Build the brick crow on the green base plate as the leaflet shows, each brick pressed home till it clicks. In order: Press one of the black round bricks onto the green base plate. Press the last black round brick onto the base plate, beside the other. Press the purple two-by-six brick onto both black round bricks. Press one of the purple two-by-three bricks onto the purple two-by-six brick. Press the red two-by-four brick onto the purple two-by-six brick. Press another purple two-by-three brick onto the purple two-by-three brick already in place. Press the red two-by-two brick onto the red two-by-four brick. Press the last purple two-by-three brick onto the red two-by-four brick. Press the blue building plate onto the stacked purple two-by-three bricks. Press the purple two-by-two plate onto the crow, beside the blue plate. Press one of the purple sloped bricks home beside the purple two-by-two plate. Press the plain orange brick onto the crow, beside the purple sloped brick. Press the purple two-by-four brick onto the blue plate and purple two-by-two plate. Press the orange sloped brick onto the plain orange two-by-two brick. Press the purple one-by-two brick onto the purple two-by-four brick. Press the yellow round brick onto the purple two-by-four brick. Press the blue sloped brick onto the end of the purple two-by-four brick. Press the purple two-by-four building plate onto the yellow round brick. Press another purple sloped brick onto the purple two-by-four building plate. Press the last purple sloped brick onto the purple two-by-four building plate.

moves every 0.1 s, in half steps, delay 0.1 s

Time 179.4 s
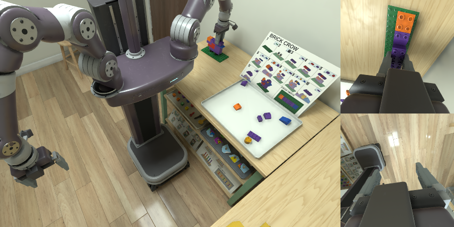C553 R395659305499600499417499444094e416550346 L582691546500600500578500563031e554589501

L499528498
hold
hold
L499512498
L499502498
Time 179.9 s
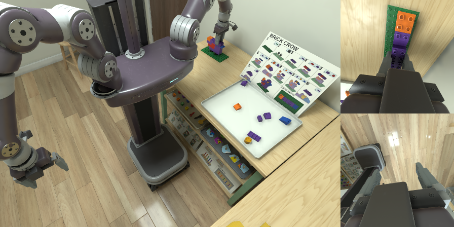C553 R395660305500600500417499444094e416550346 L582692546501600501578499563031e554590502

L499500498
hold
L499498498498500501500
hold
hold
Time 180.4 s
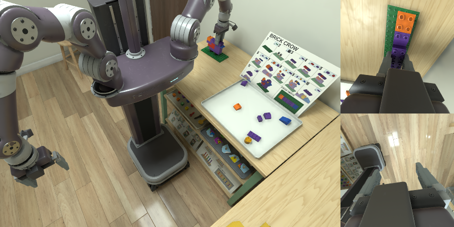C553 R395659305499600499417499444094e416550346 L582692546500600500578500562031e554590501

L500500497500500500512
hold
hold
hold
L499476498
L499454493500504500500
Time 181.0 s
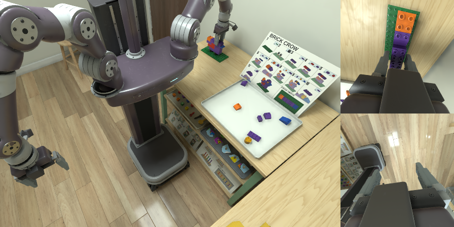C553 R395659305499600499417499444094e416550346 L582692546500600500578500562043e554590501

L503452466500514500500
L506466434500528500500
L510482407500538500500
L511494393498544501500
L511504390498546501500
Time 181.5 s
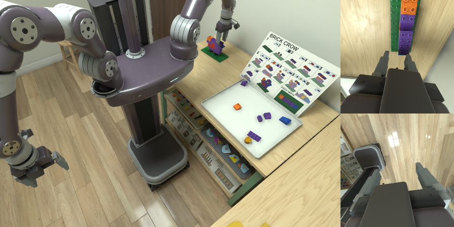C553 R395659305499600499417499444094e416550346 L583683535500600501588499547043e555577494

L511510390497546500500
L511514390497546500500
L509514392498548501500
L509514392498548501500
L510516389497546500500
